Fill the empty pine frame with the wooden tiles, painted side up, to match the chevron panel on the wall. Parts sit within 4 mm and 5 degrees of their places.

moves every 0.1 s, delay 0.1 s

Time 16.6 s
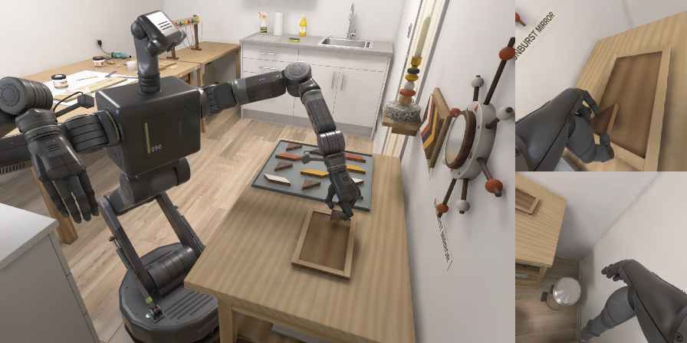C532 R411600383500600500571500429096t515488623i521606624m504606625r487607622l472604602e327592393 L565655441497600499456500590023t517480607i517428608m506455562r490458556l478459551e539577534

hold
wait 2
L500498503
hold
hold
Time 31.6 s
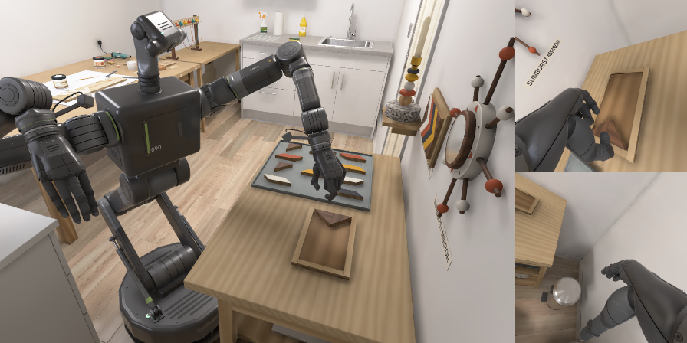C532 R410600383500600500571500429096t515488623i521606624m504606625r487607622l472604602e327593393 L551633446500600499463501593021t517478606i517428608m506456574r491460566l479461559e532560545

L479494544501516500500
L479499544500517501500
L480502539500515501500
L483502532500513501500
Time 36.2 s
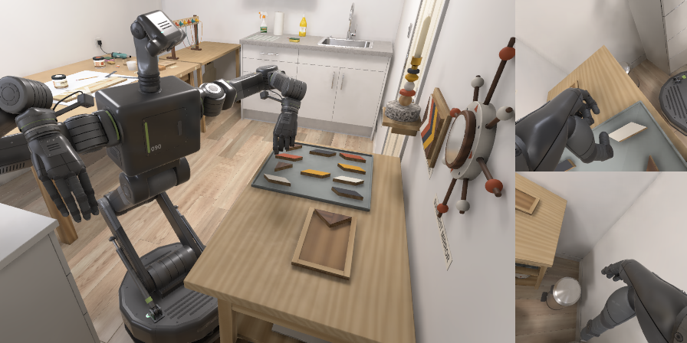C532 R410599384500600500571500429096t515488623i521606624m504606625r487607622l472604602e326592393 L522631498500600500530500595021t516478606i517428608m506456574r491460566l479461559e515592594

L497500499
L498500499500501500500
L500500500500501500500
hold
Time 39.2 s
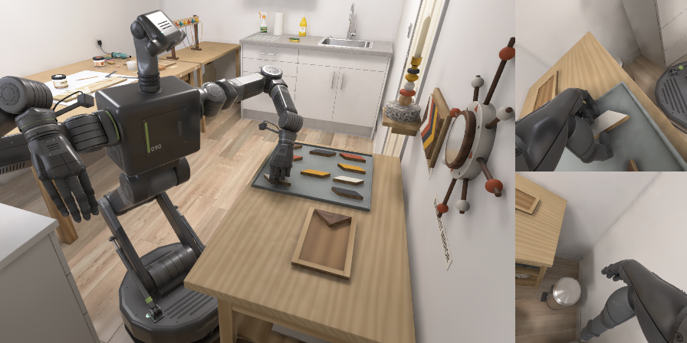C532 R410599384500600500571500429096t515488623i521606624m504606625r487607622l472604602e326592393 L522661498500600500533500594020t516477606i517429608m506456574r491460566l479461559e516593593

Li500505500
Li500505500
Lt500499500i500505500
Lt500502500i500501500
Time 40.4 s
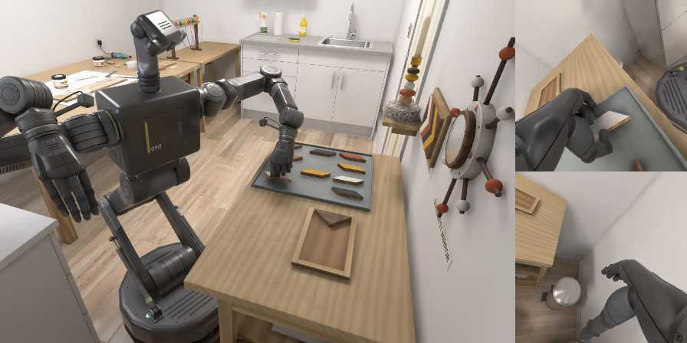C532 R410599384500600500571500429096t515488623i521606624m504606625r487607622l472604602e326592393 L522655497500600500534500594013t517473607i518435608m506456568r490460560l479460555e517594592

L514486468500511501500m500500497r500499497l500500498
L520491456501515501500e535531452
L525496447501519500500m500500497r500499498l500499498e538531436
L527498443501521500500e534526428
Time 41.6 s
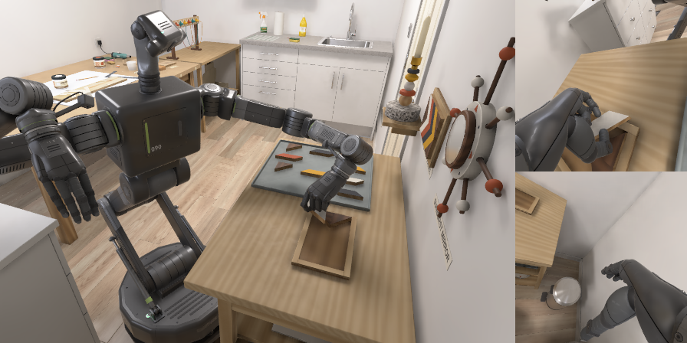C532 R411600383500600500571500429096t515488623i521606624m504606625r487607622l472604602e327593393 L550653440497600503588501547013t517473607i518435608m506455563r490458556l478458551e538610513

L507505488
L504504496
L502502501499500499500
hold
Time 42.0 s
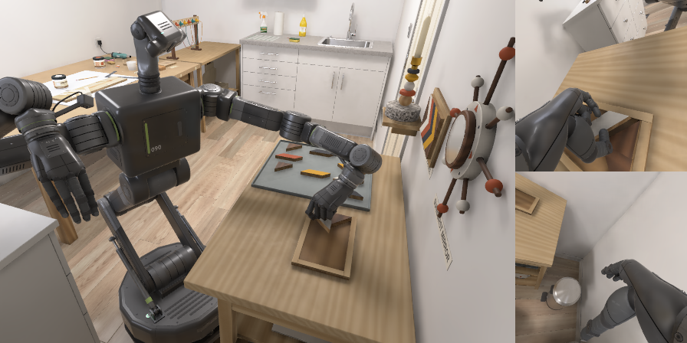C532 R410600383500600500571500429096t515488623i521606624m504606625r487607622l472604602e327593393 L552655437498600503590500543013t517473607i518435608m506455563r490458556l478458551e536609506

hold
hold
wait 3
L499499502
hold
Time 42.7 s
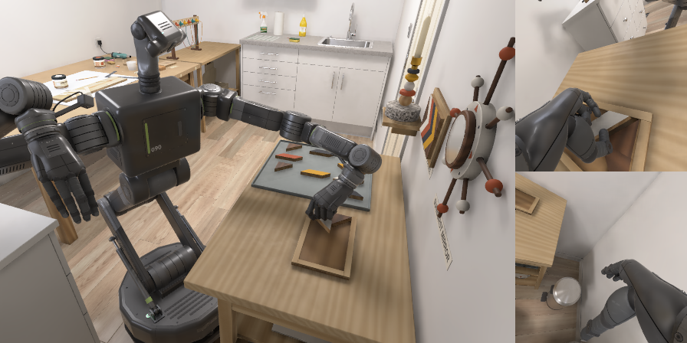C532 R411600383500600500571500429096t515488623i521606624m504606625r487607622l472604602e327593393 L552655437499600503590500543013t517473607i518435608m506455563r490458556l478458551e536609507

hold
hold
L500503502501500500500
L500507502
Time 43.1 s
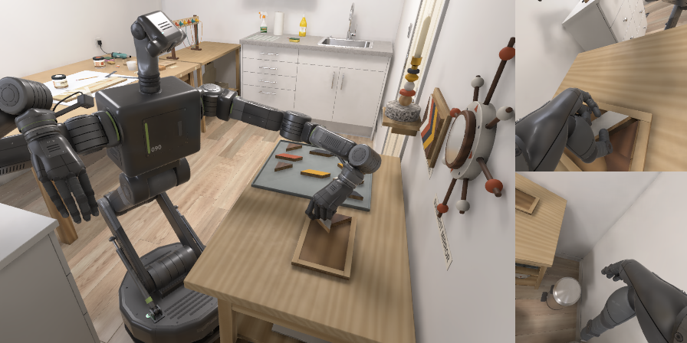C532 R411600383500600500571500429096t515488623i521606624m504606625r487607622l472604602e327593393 L552655437499600503590500544013t517473607i518435608m506455563r490458556l478458551e536610507

L500509503
L501508503
L501505506
L500503507
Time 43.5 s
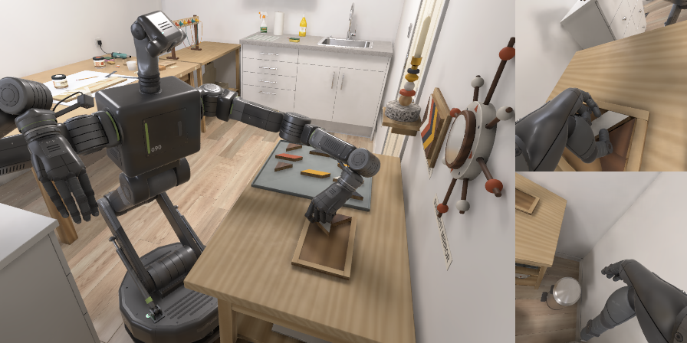C532 R411600383500600500571500429096t515488623i521606624m504606625r487607622l472604602e327593393 L552659438499600504590499543013t517473607i518435608m506455563r490458556l478458551e536611507

L499500507
hold
L500499503
hold
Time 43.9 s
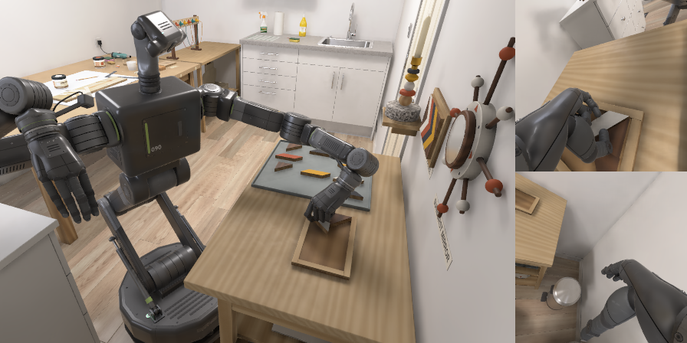C532 R411600383500600500571500429096t515488623i521606624m504606625r487607622l472604602e327593393 L552659440499600504590499543013t517473607i518435608m506455563r490458556l478458551e537612509

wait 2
Lt500498499i500503499
Lt501500500i500501500
Lt500501500i500499500
Lt500502500i500498500
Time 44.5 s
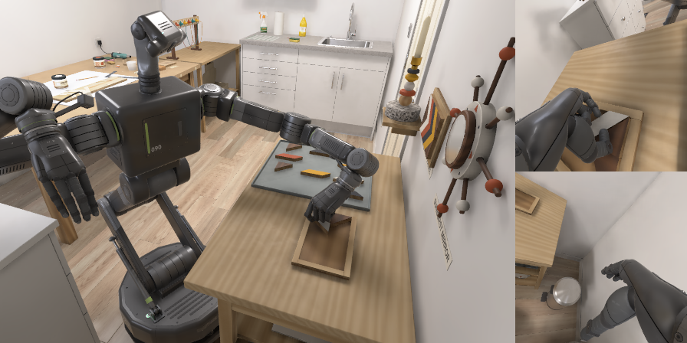C532 R411600383500600500571500429096t515488623i521606624m504606625r487607622l472604602e327593393 L552659440499600504590499543014t518474607i518435608m506455563r490458556l478458551e537612510

L500495501t499503500i500497500
L500490501t499505500i499494500m500501505r500500503l500501504
L501484502m500501506r500501504l500501503
L502481505500499499500t500502499m500500506r500502507l501502505
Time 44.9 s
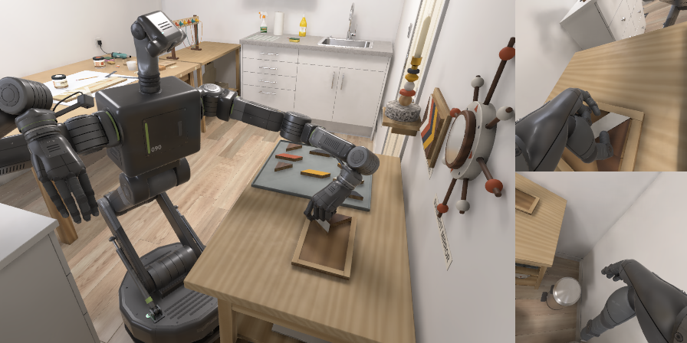C532 R411600383500600500571500429096t515488623i521606624m504606625r487607622l472604602e327593393 L552656440499600504590499543021t517478607i517429608m506456567r490458559l478459553e537611510

L507480513499495499500m500500506l500500503
L514482523498491499500m500500505r500501504l500499503
L523488535496487499500l500500502e511497545
L528493544496484498500m500500502r500500502l501501503e510497555
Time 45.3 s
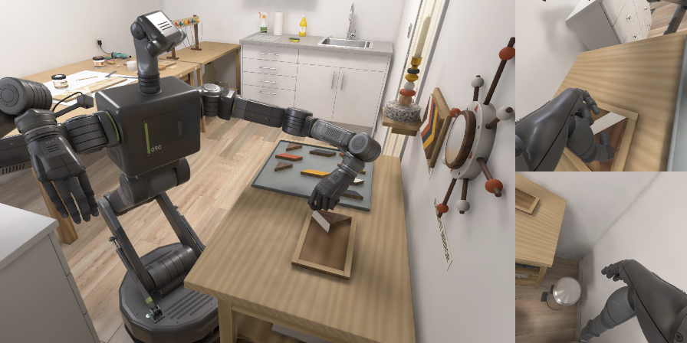C532 R410600383500600500571500429096t515488623i521606624m504606625r487607622l472604602e327592393 L557649447500600501585499553022t517479606i517428608m506456573r490460564l478459557e540609521

L531498550496482498500
L532499551496481497500
L533499551495480497500
L534499552496480496500
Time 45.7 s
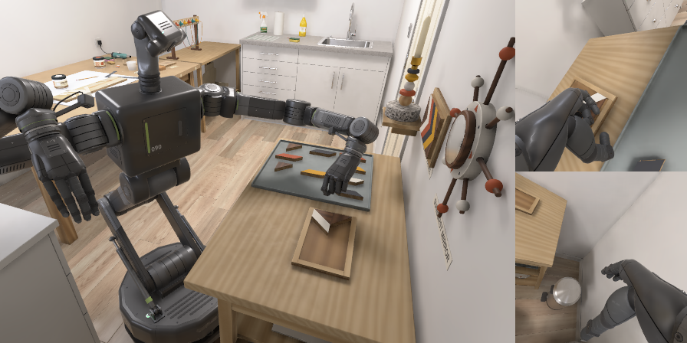C532 R411600383500600500571500429096t515488623i521606624m504606625r487607622l472604602e326592393 L570649467505600496568499573022t517479606i517428608m506456574r490460566l479461559e540609544

L533499552496480496500
L532500551497480496500
L531502548497481496500e489491542
L529507544498483496500
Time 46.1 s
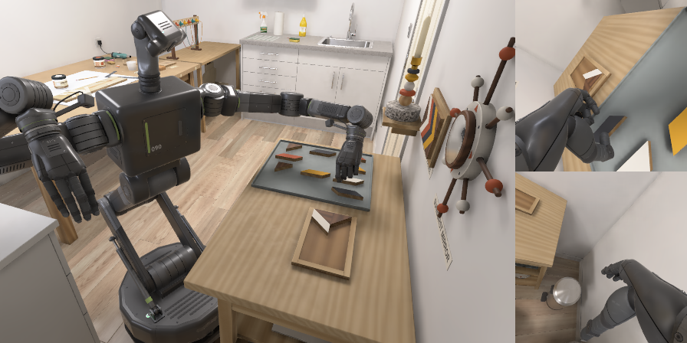C532 R411600384500600500571500429096t515488623i521606624m504606625r487607622l472604602e327592393 L582650488512599494546500589022t517479606i517428608m506456574r490460566l479461559e536607563

L523512535498487496500
L514517523499491498500
L508519512
L503518505500498499500
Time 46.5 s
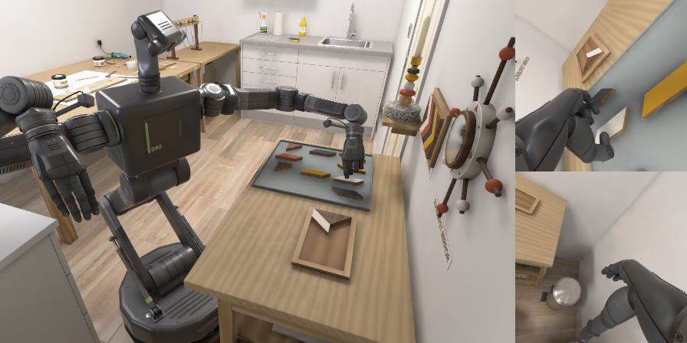C532 R411599384500600500571500429096t515488623i521606624m504606625r487607622l472604602e327592393 L589656499516599494533500594022t517479606i517428608m506456574r490460566l479461559e532607570

L500515500
L499511500
L499505499
hold
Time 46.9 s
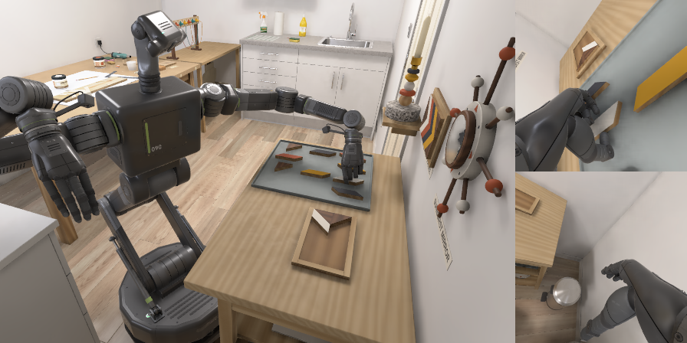C532 R411599384500600500571500429096t515488623i521606624m504606625r487607622l472604602e327592393 L589661499517598494533500594022t517479606i517428608m506456574r490460566l479461559e532608571

hold
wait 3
L499499499
hold
hold
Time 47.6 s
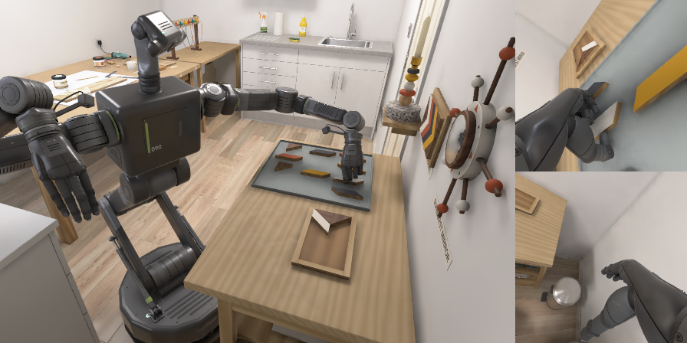C532 R411599384500600500571500429096t515488623i521606624m504606625r487607622l472604602e327592393 L589661499516598494533500594022t517479606i517428608m506456574r490460566l479461559e532608570

L500499499
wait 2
Lt500495500i501505499
hold
Li500505500
